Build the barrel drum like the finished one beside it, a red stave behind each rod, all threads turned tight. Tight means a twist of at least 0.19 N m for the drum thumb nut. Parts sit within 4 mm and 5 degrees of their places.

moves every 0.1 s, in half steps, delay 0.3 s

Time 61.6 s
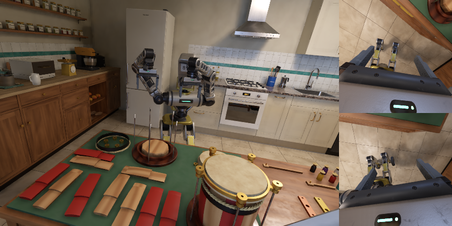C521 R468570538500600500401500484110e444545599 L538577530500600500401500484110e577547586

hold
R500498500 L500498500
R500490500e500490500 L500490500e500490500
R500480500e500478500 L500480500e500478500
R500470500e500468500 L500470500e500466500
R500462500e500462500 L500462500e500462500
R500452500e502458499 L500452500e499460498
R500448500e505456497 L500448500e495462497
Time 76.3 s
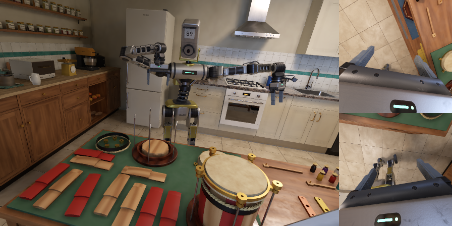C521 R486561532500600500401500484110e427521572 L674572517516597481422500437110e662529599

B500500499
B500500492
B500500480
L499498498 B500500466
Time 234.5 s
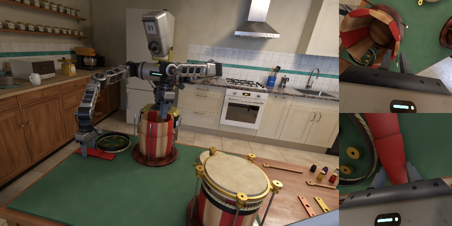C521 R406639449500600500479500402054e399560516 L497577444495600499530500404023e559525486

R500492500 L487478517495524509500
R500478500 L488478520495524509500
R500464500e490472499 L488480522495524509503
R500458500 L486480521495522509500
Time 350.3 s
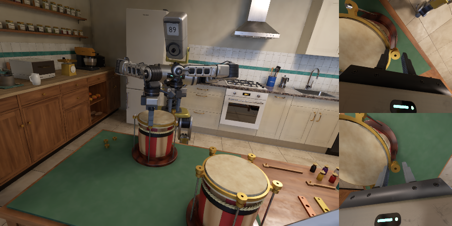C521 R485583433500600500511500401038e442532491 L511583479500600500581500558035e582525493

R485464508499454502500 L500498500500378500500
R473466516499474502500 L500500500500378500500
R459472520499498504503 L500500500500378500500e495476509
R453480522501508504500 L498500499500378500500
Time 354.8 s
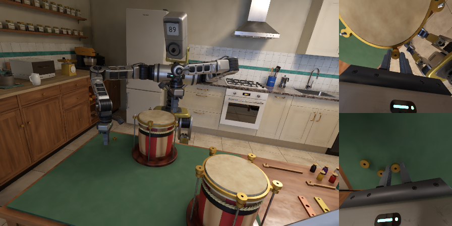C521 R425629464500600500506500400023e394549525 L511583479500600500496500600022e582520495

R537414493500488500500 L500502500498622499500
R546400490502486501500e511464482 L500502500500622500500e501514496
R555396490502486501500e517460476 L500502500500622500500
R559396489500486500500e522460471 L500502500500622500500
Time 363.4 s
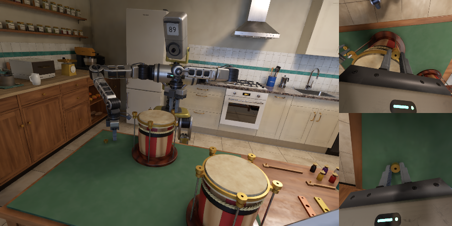C521 R429637485500600500531500405023e388550536 L511584479500600500574500432022e583532492

R500498500 L500500500500498500500
R501476498 L500494500500488500500
R502450494 L500488500500474500503
R502432478 L500482500500464500500
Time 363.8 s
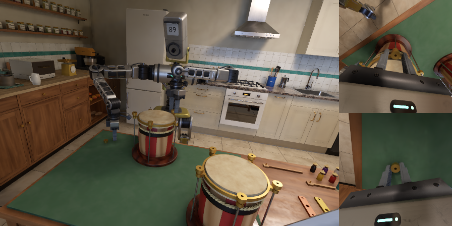C521 R429637485500600500531500405023e388550536 L511584479500600500558500419035e583532491

R503428457501498502500 L500480500500460500500
R508420438501496502500 L502480499500464500500
R517414428501496502500e523470446 L504482499500470500500
R526412426502496501500 L508482500500482500500
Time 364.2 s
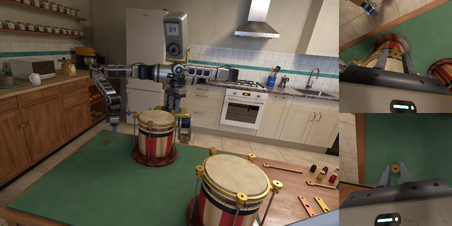C521 R429626482500600500531500405023e388548536 L511581479500600500573500432038e582530492

R534412428501494502500 L514480502
R543414433501494502500 L524478502e527486509
R551416435 L536474504500500500500e534482513
R558418439502496501500 L550470505
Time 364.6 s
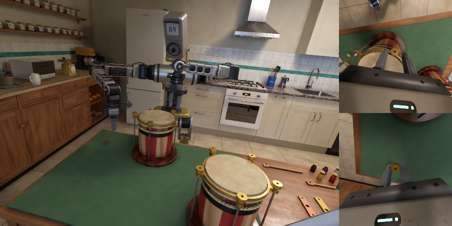C521 R434608467499600501534502406023e395541524 L513577479500600500584500446038e584528493

R565420443500494500500e560460439 L560468508
R572424447499494502500e568458442 L570472509
R579430451499496502500e573464445 L577476508
R588436457500496500500e578468449 L581482507
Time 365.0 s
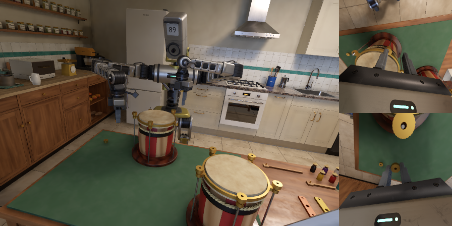C521 R445590454498600503538503408023e406534510 L521571480500600500584500446038e593525496

R593440461500494500500e585468454 L581486507
R598446466498494499500 L580488509
R604456474499494498500 L582490510
R608466483499494498500 L583492508
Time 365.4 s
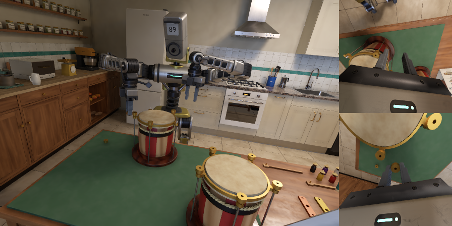C521 R463575445497600502541503409023e424526499 L538566482500600500584500446038e608525503

R610478490498494499500 L583494508500500500497
R600490498498496499500e577490483 L581494507e556512554
R582500503499496498500e558494491 L582494510
R561506506 L580492509
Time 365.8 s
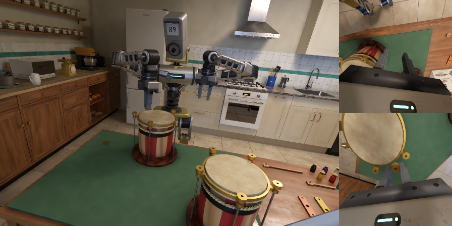C521 R486567440498600502545503411023e443524493 L555564485500600500584500446038e621529513

R547510509499498498500 L578492509
R552518514499496498500 L573492507
R561528520 L564490507
R555538519498496499500 L552490506
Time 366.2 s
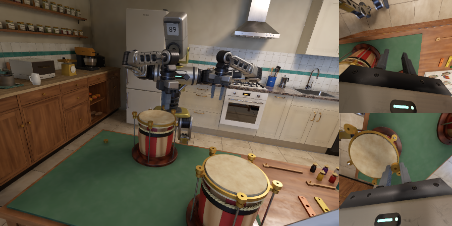C521 R502567441499600501548501412023e453523492 L572563487499600500584500446035e632532525

R540540515 L539492502
R520526510 L520496501
R505510503501500498500
L500500500
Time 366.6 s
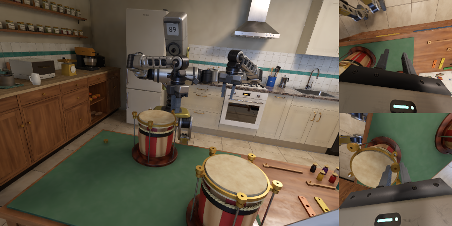C521 R513573445499600500550500414023e458527490 L585561489499600500584501446035e636534533

L500500500
hold
hold
R500512500e500498500
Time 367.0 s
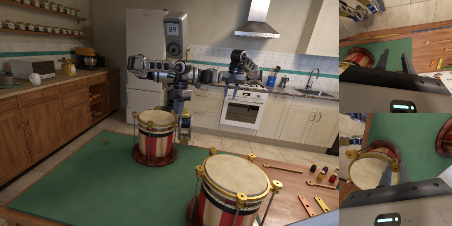C521 R515575446500600500550500414023e458527490 L587560489500600500584500446035e636535533

R499526502
R499526502
R500518500
R500514500
R500512500
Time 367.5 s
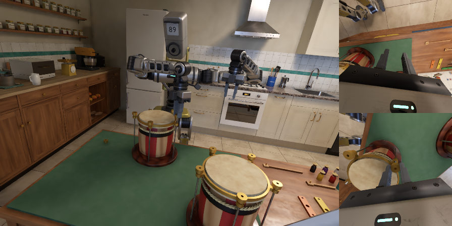C521 R515579447500600500550500414023e457528490 L587560489500600500584500446035e636535533

R498508499
hold
hold
hold
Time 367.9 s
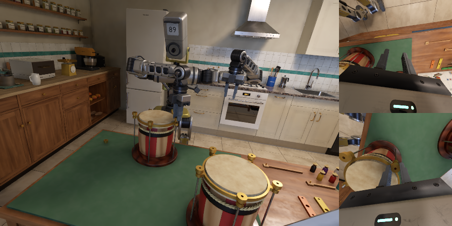C521 R515582446500600500550500414023e457530490 L587560489500600500584500446035e636535533

R500506500
R500510500
hold
R500500500500500500513
L500500500
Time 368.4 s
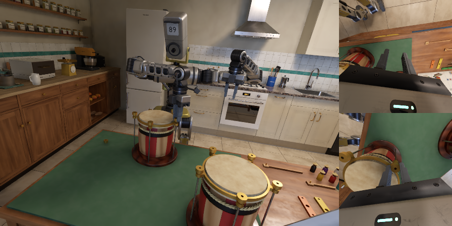C521 R515583446500600500550500414023e456530489 L587560489500600500584500446035e636535533

hold
hold
R500498500502498501500 L498500499500496500500
R499492502500486500500 L486502492500478500500
